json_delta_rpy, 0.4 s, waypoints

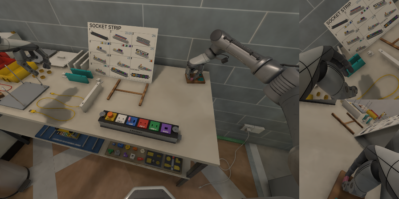R 732 -275 882, 0 0 -100, 6 100 0, 3, tips 16 36 134, 18 63 135, 7 48 78, -11 43 69. L 599 448 1053, 0 0 -100, -94 35 0, 33, tips 15 -26 134, 26 -76 135, 7 -75 135, -11 -43 71. Base. Camera 134 -1 1371, 66 -2 -75, -3 -100 0

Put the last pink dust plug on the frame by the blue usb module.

{"right": {"position": {"x": 2.0, "y": -0.1, "z": 10.0}, "rotation": {"roll": 0.1, "pitch": -0.1, "yaw": 0.5}, "grip": 0.00, "thumb": {"thumb_x": 1.9, "thumb_y": 21.3, "thumb_z": -7.8}, "index": {"index_x": 3.0, "index_y": -21.0, "index_z": -8.0}, "middle": {"middle_x": 0.0, "middle_y": 0.0, "middle_z": -5.1}, "ring": {"ring_x": 0.0, "ring_y": 0.0, "ring_z": -4.7}}, "left": {"position": {"x": 0.8, "y": 0.5, "z": -0.8}, "thumb": {"thumb_x": 0.3, "thumb_y": 0.3, "thumb_z": 0.1}, "index": {"index_x": 0.0, "index_y": 0.1, "index_z": 0.0}, "middle": {"middle_x": 0.0, "middle_y": -0.2, "middle_z": -0.2}, "ring": {"ring_x": 0.0, "ring_y": -0.4, "ring_z": -0.5}}, "base": {"forward": 0.3, "left": -0.1, "turn_left": 0.0}}
